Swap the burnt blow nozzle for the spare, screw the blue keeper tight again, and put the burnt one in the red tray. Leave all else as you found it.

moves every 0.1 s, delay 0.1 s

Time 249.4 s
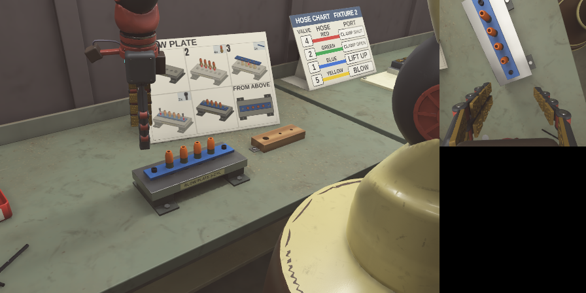C530 R464587424492599510539512409088e522444365

R513484494508455498540
R515486494509455497535
R516487494509455497500
R517488494510455496500
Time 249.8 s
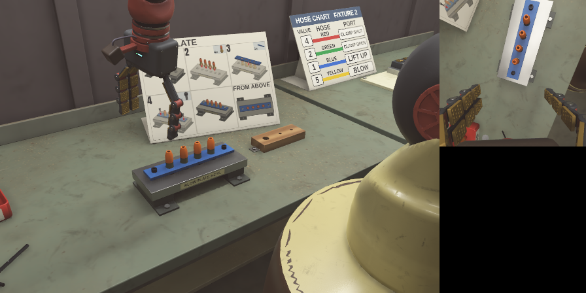C530 R469582422487598516586519452123e530439359

R519489494511455495500
R521491494511456494500
R521492494511458494500
R520493494510462495500
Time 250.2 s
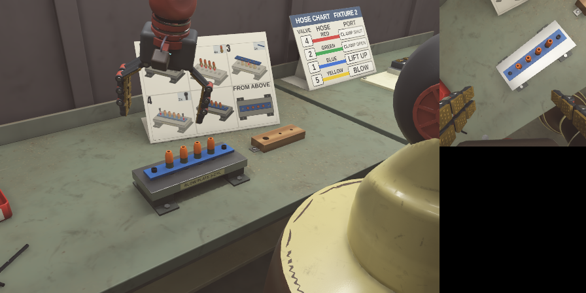C530 R477578419482596521598515515132e538435352

R520494495509468495500
R518496496508476496500
R514497496506482497500
R511497497504489498500
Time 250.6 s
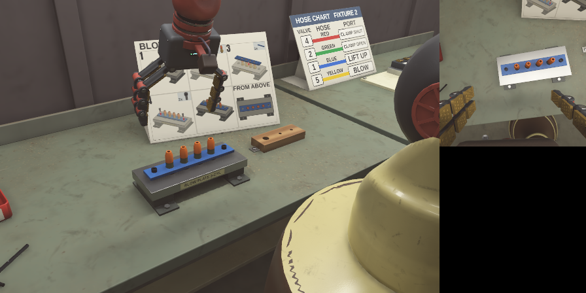C530 R483577417479595524586506552132e543433347

R508498498502494498500
R504498499501497499500
hold
hold
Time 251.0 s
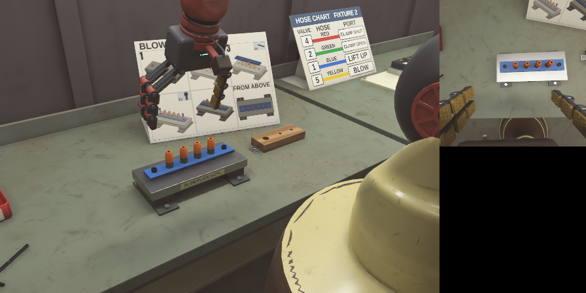C530 R485577416479595525582503557132e544433346

hold
hold
hold
hold
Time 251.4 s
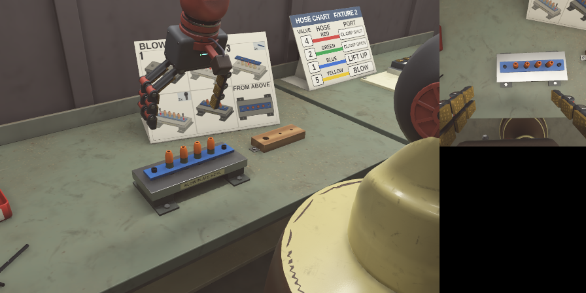C530 R485577416479595525582503557132e544433346

hold
hold
hold
